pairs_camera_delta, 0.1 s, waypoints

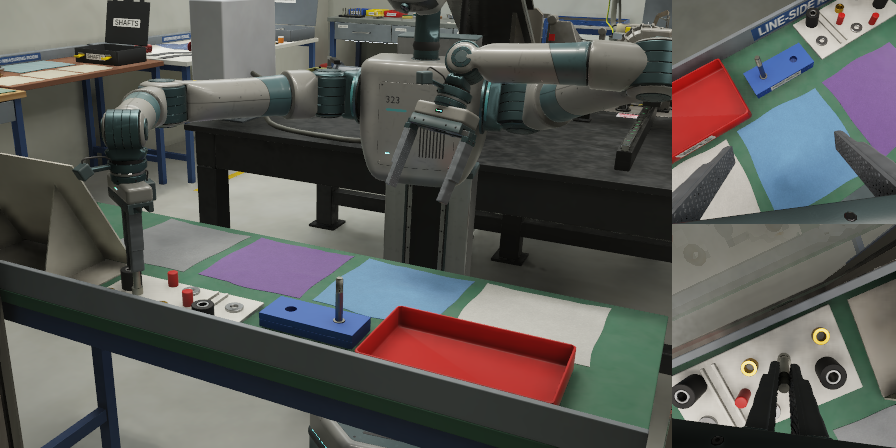R -381 73 1412, -2 94 34, -52 -30 80, 13. L 158 -70 1436, -36 93 3, -63 -27 72, 128. Base. Camera 645, 1 -94 -34

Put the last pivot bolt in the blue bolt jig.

R: position x=+0 y=-14 z=-5 rotation rx=+0.3 ry=+0.1 rz=-0.2 grip=-13 | L: position x=+0 y=+0 z=+0
